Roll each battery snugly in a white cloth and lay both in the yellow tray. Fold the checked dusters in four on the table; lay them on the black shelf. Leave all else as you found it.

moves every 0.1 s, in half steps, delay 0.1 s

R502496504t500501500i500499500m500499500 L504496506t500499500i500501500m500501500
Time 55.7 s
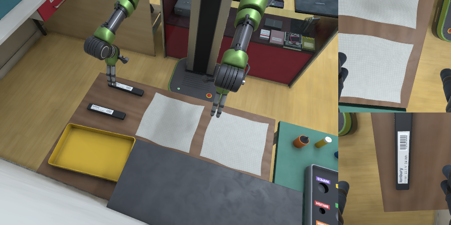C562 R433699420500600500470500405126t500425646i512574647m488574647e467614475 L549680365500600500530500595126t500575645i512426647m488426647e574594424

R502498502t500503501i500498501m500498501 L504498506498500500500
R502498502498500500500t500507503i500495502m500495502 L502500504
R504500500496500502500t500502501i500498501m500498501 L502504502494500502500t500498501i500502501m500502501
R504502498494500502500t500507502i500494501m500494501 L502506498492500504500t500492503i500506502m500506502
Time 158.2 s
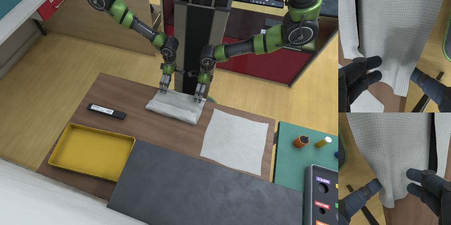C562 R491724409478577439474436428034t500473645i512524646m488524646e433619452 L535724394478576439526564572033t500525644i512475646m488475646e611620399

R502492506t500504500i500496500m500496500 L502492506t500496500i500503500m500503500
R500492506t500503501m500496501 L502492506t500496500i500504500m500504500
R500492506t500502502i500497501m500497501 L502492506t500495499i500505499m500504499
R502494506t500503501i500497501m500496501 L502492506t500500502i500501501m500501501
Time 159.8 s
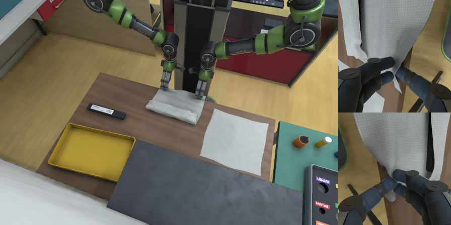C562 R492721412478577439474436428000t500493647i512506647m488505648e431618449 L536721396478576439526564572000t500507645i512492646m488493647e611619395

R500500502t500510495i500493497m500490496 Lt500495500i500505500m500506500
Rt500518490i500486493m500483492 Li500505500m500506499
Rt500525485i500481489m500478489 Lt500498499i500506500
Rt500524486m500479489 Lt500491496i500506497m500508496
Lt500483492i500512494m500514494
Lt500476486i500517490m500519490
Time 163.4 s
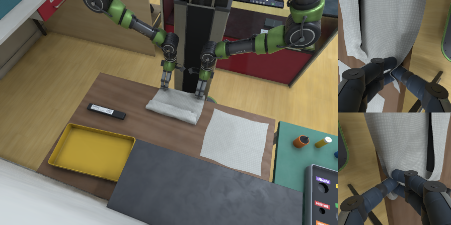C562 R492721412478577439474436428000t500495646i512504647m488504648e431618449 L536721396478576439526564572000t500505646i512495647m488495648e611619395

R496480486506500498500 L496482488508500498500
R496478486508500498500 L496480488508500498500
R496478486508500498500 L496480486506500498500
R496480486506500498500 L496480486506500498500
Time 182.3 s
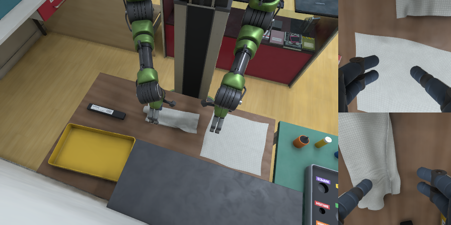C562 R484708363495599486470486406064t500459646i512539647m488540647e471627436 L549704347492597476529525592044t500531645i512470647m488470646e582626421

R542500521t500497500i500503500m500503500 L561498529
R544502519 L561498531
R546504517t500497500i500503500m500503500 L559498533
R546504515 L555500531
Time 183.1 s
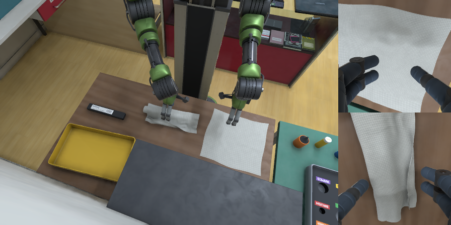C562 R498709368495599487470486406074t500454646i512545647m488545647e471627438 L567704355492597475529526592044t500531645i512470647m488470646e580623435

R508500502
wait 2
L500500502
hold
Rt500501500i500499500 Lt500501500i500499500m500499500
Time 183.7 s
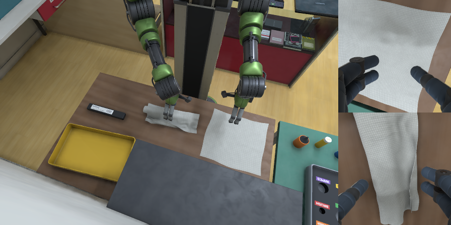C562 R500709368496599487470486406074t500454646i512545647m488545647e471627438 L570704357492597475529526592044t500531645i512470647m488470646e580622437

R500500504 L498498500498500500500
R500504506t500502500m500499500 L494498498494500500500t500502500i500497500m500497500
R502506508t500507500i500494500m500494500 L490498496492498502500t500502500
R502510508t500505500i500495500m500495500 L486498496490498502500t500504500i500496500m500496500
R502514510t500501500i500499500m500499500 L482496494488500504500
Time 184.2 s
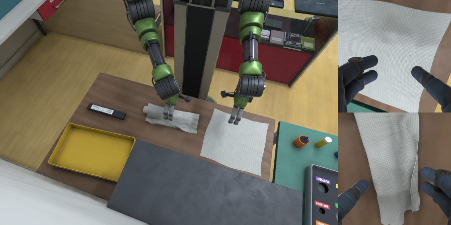C562 R500709369496599487470486406071t500456646i512544647m488544647e471627438 L569704356492596473529528591048t500533645i512468647m488468646e580622437

R502518510t500507499i500494499m500494499 L480496494486500504500t500504500i500496500m500496500
R502520508t500503500i500497500m500497500 L478494492484500504500t500503500
R500520506t500504500i500495500m500495500 L478494490484500504500t500505500i500495500m500495500
R500522504t500504500i500496500m500496500 L476494490484500506500
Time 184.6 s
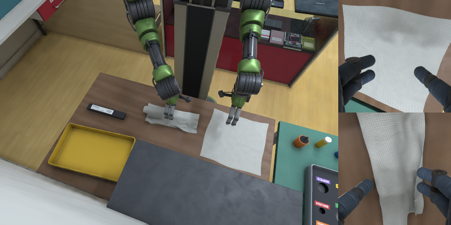C562 R500712370496599487470486406059t500462645i512538646m488538646e471627438 L566703355490594466528535589055t500537645i512464647m488465646e582621439

R500524502t500509499i500494500m500494500 L476496490484500506500t500505500i500494500m500494500
R500526502t500502500i500499500m500498500 L474496490482500506500t500504500
R500528502t500498500 L474494488482500506500t500505500i500495500m500495500
R500528502m500502500 L474494490484500506500
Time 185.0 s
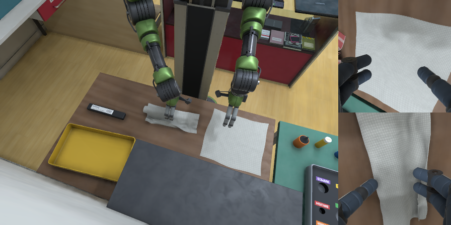C562 R500716370496599487470486406048t500468645i512533646m488533647e471627437 L562702353487590458527544586066t500542645i512459647m488459646e585620441

R500526502m500501500 L478496490486500504500t500503500i500497500m500496500
R500520502 L482496494490500502500
R500514500 L488498496492500502500
L494498498i500499500
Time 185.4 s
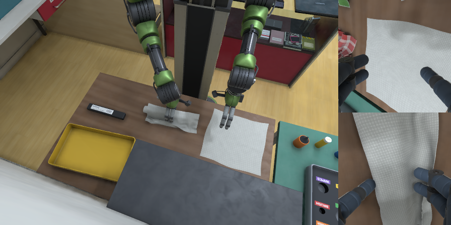C562 R500720370496599487470486406054t500464645i512535646m488534647e472627435 L558702351485586451526551582073t500546645i512456647m488455646e587620442

R500502500
hold
hold
Rt500508500i500492500m500492500
Rt500512500i500488500m500488500
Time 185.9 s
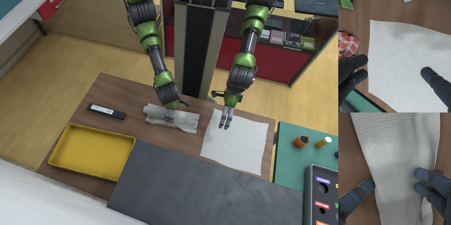C562 R500721370496599487470486406054t500464645i512535646m488534647e472627435 L557702350484585449525553581074t500546645i512455647m488454646e588619442

Rt500512500i500488500m500488500
Rt500512500i500489500m500489500
Rt500506499i500495499m500495499
Rt500514496i500489497m500489497
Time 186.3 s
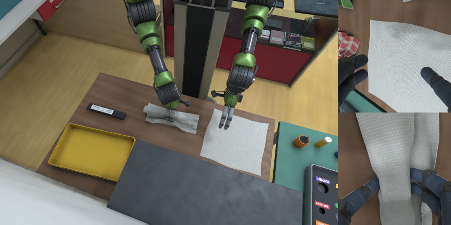C562 R500721370496599487470486406038t500472646i512527648m488526648e472627435 L557701350484585449525553581074t500546645i512455647m488454646e588619442

Rt500520493i500484495m500484495
hold
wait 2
R498490500
R498478502498500500500
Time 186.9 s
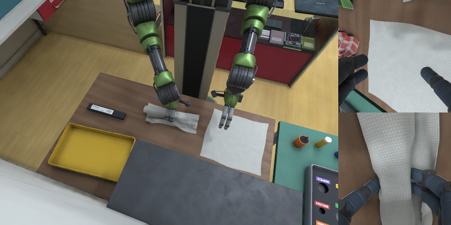C562 R500721370496599487470486406037t500473646i512527647m488526647e472627435 L557702350484585449525553581074t500546645i512455647m488454646e588619442

R498462502496500500500
R496450502494500502500
R490442502494500502500
R484440502492500502500
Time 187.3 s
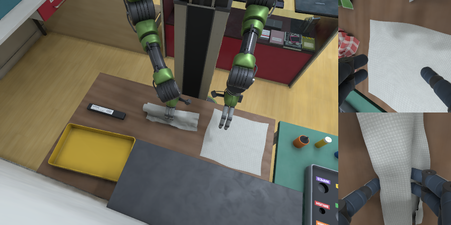C562 R500716370496599485470484406037t500473646i512526647m488526647e471627438 L557702350484585449525553581074t500546645i512455647m488454646e588619442

R470442505492500502500
R456448505492500502500
R440452505492500504500
R426456505490498504500
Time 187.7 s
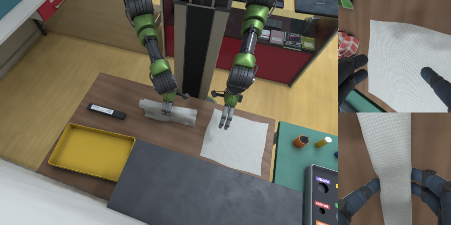C562 R496707370495598481470480407037t500473646i512526647m488526647e469627444 L557702350484585449525553581074t500546645i512455647m488454646e588619442

R418462505490498504500
R414468506492498504500
R414476506492498504500
R416484506
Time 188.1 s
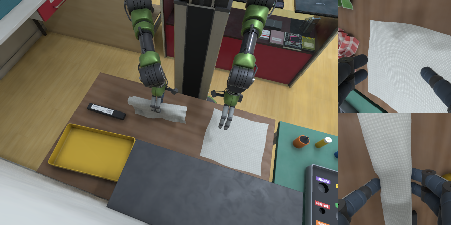C562 R483701371493597476471475407037t500473646i512526647m488526647e468626452 L557701350484585449525553581074t500546645i512455647m488454646e588619442

R420490505494498502500
R422492505
R424494505494498504500
R424496503
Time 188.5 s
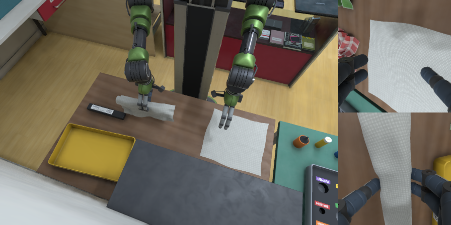C562 R470699371493596473473472408037t500473646i512526647m488526647e471626455 L557701350484585449525553581074t500546645i512455647m488454646e588619442

R424496503494500504500
R422496503
R422496503496498502500
R420496503496498502500
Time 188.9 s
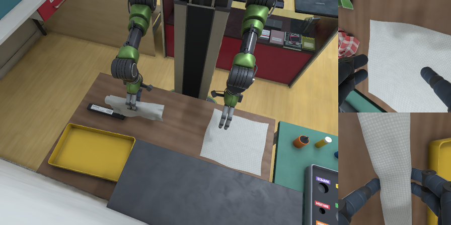C562 R457698372492595470473469409037t500473646i512526647m488526647e474626456 L557701350484585449525553581074t500546645i512455647m488454646e588619442

R420496503496498502500
R420496503
R420498503498498502500
R420498503498498502500
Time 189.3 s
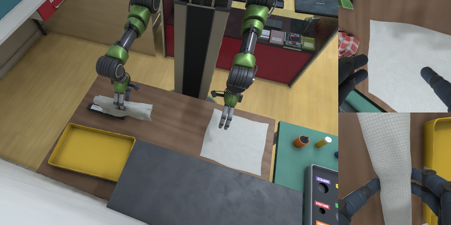C562 R444698372492594468475467409036t500473646i512526647m488526647e476626453 L557701350484585449525553581074t500546645i512455647m488454646e588619442

R424498503
R432498501
R446498503500498502500
R460498501
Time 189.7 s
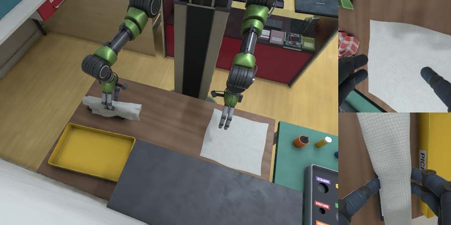C562 R431698372492594467476466409036t500473646i512526647m488526647e475627448 L557701350484585449525553581074t500546645i512455647m488454646e588619442

R476498502
hold
hold
hold
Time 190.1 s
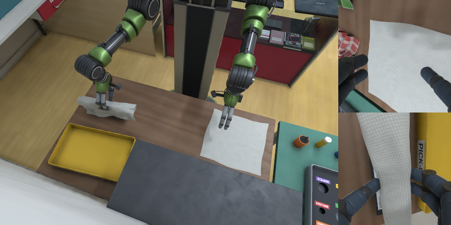C562 R426698372492594467477466409036t500473646i512526647m488526647e474627446 L557701350484585449525553581074t500546645i512455647m488454646e588619442

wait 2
R500502496
R498506490
R494512480
R492516472
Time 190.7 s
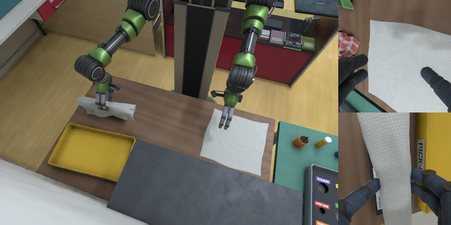C562 R426698372492594467477466409036t500473646i512526647m488526647e474627445 L557701350484585449525553581074t500546645i512455647m488454646e588619442

R489520464
R487522458
R487520454
R485518450
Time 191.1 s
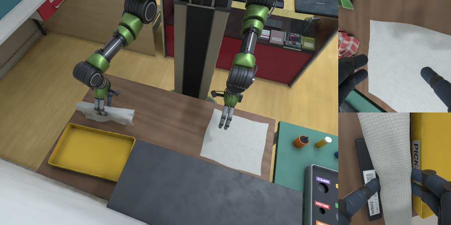C562 R424702366492594467477466409037t500473646i512526647m488526647e470627440 L557701350484585449525553581074t500546645i512455647m488454646e588619442

R485514450
R487512450498500502500
R487508448
R487506448
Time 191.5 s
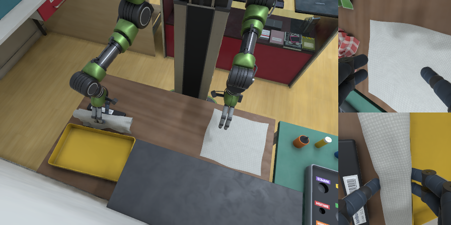C562 R422705358492594467477466409037t500473646i512526647m488526647e466627432 L557702350484585449525553581074t500546645i512455647m488454646e588619442

R485504448498500500500
R485504448496500500500
R487504446
R487504448
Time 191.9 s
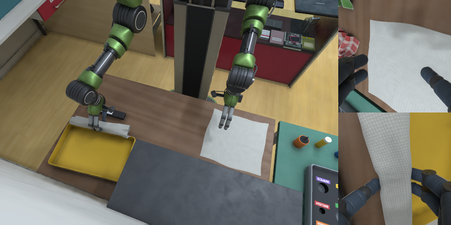C562 R419706349491594466477465409036t500473646i512526647m488526647e462625424 L557702350484585449525553581074t500546645i512455647m488454646e588619442

R487504452496500502500
R489504458
R491502466
R494500476
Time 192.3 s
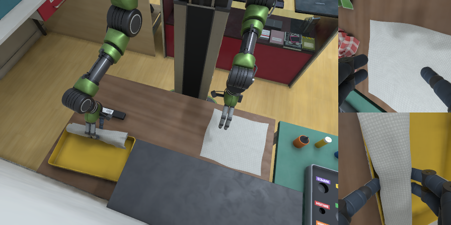C562 R417708341491593464477463410036t500473646i512526647m488526647e458624417 L557702350484585449525553581074t500546645i512455647m488454646e588619442

R498500486
hold
hold
hold
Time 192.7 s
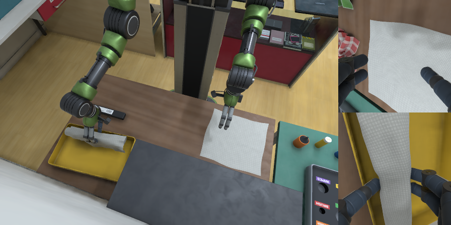C562 R416708337490593464477463410036t500473646i512526647m488526647e456622414 L557702350484585449525553581074t500546645i512455647m488454646e588619442

hold
hold
hold
hold
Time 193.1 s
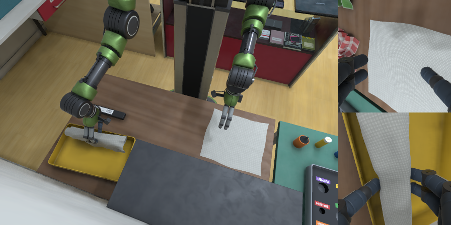C562 R416708337490593464477463410036t500473646i512526647m488526647e456622414 L557702350484585449525553581074t500546645i512455647m488454646e588619442

R500496502 L500498502
Re502512506 Le500510502
Re504524508 Le502518504
Re506536510 L502498502e502528506
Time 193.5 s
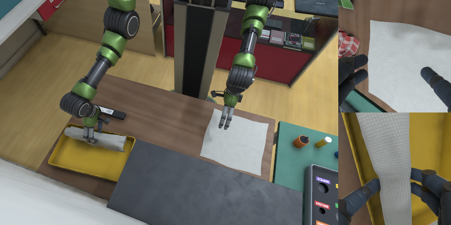C562 R416708337490593464477462410036t500473646i512526647m488526647e456623414 L557701350484585449525553581074t500546645i512455647m488454646e588620443

R502496502e506542512 Le502534508
Re506548512 Le502540508
Re506552510 Le502546508
Re504556510 Le502548508
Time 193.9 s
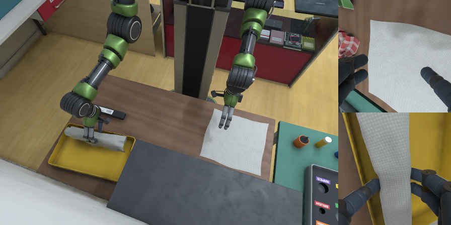C562 R416708337490593464477462410036t500473646i512526647m488526647e457629415 L557701350484585449525553581074t500546645i512455647m488454646e588625444

Re504556508 Le502550506
Re504554508 Le502548506
Re502548506 Le502546504
R500498502e502542504 Le502540502
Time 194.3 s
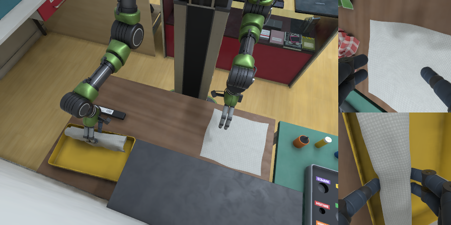C562 R416708337490593464477463410036t500473646i512526647m488526647e458638417 L557701350484585449525553581074t500546645i512455647m488454646e589632445

Re500534502 L500500502e500532500
L500502502e500524500
hold
hold
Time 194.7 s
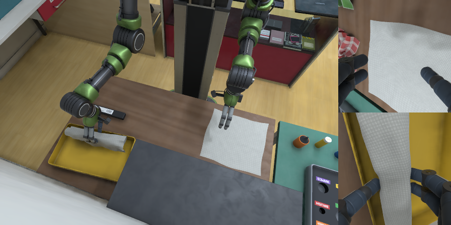C562 R416708337490593464477463410036t500473646i512526647m488526647e458644417 L557701350484585449525553581074t500546645i512455647m488454646e589638446

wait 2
R500502498
R500504494
R498506490
R498508484502500498500
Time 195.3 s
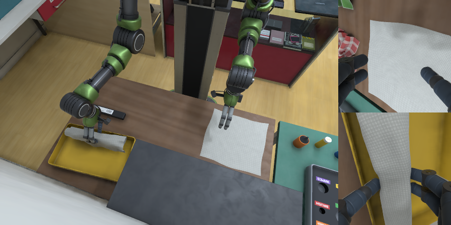C562 R416708337490593464477463410036t500473646i512526647m488526647e458645417 L557701350484585449525553581074t500546645i512455647m488454646e589639446

R498512480504500498500
R496514476504500498500
R496514474504500498500
R494514474504500498500
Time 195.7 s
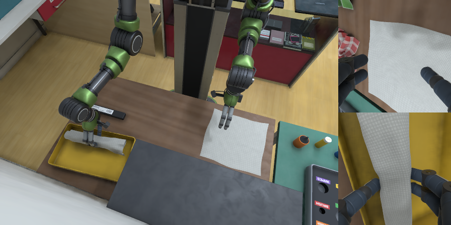C562 R415710333491593465477464410036t500473646i512526647m488526647e456643413 L557702350484585449525553581074t500546645i512455647m488454646e589639446

R494514472504500500500
R494514472504500500500
R494514472504500500500
R494512472504500498500
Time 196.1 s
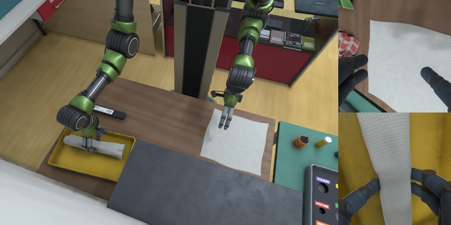C562 R414713329492594468476467409036t500473646i512526647m488526647e453641407 L557702350484585449525553581074t500546645i512455647m488454646e589639446

R494512472506500498500
R494510472
R493510470506500500500
R493510470
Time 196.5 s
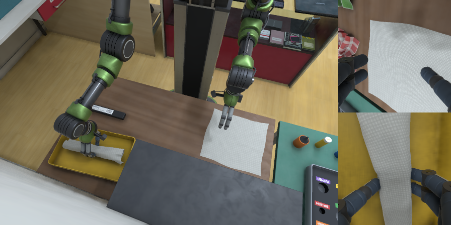C562 R413716324493595470476470408036t500473646i512526647m488526647e450637399 L557702350484585449525553581074t500546645i512455647m488454646e589639446

R493510470506500500500
R494508472
R494506474504500498500
R494504476504500498500
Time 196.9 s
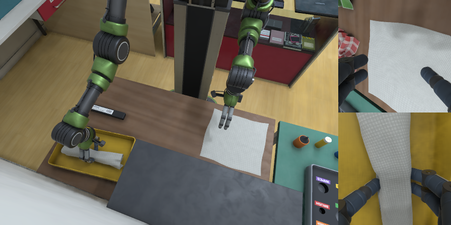C562 R411718319493596473476472407036t500473646i512526647m488526647e447631391 L557702350484585449525553581074t500546645i512455647m488454646e589639446

R496502482
R496500486
hold
hold
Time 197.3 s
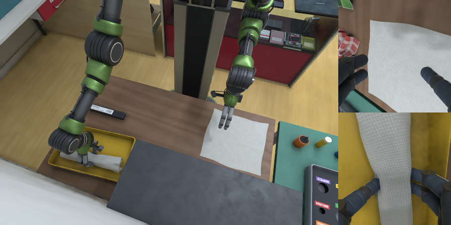C562 R410719315494597475476475406036t500473646i512526647m488526647e444625384 L557702350484585449525553581074t500546645i512455647m488454646e589639446

hold
hold
R502498502
R502500502
R502502500
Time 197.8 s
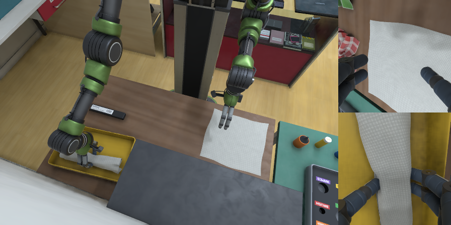C562 R410719315494597475476474406036t500473646i512526647m488526647e443624383 L557702350484585449525553581074t500546645i512455647m488454646e589639446

R500504500
R500504500502500500500
R500504500
R502496502500500500500
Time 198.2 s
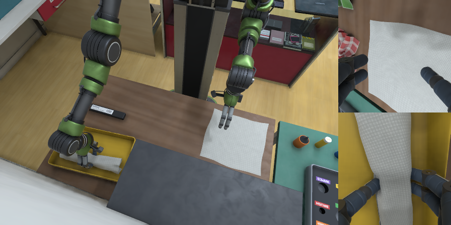C562 R410720314494597476476475406036t500473645i512526647m488526647e443623382 L557702350484585449525553581074t500546645i512455647m488454646e589639446

R502496504
hold
hold
hold
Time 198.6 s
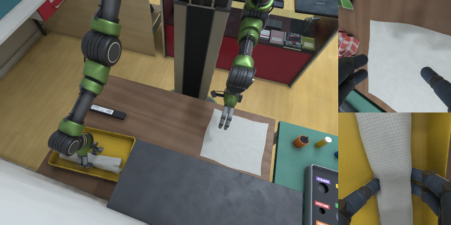C562 R410719314494597476476475406036t500473645i512526647m488526647e443623382 L557702350484585449525553581074t500546645i512455647m488454646e589639446

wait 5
Rt500517495i500486496m500485496
Rt500515496i500487497m500486496
Rt500514496i500488497m500487496
Rt500510498i500492498m500491498
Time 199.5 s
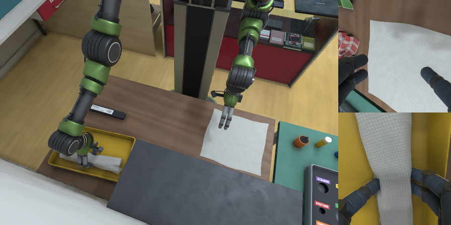C562 R410719315494597476476475406037t500473645i512526647m488526647e443623382 L557702350484585449525553581074t500546645i512455647m488454646e589639446

Rt500501499i500499499m500499499
R502498504t500497500i500503499m500503499
Rt500496500
Ri500503500m500503499
Rt500495500i500504500m500504500
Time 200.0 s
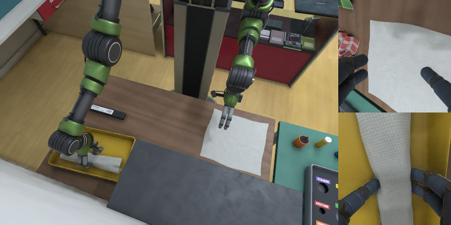C562 R410719315494597476476475406042t500470645i512529646m488529647e443624382 L557702350484585449525553581074t500546645i512455647m488454646e589639446

Rt500497500
R500498504
hold
Rt500497500i500503500m500503500
